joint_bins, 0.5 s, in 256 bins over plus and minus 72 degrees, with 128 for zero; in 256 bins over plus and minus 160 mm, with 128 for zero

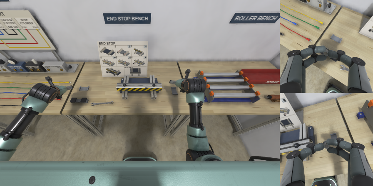R joints 8 2 115 0 -79 101, 588 -252 1037, 70 -2 -72, -14 -98 -11, 6, tips 0 -14 130, 12 8 130, -12 9 131. L joints -5 51 115 20 -70 140, 529 478 1039, 62 32 -72, 46 -89 0, 2, tips 0 11 129, 12 -9 130, -12 -6 129. Torso joints 820. Base. Head 0 54. Camera 122 -4 1572, 58 0 -81, 0 -100 0

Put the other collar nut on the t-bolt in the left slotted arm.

127 129 129 129 128 129 0 128 129 127 128 129 129 128 128 128 127 129 129 128 128 129 0 128 128 128 128 128 128 128 128 128 128 129 129 128 128 128
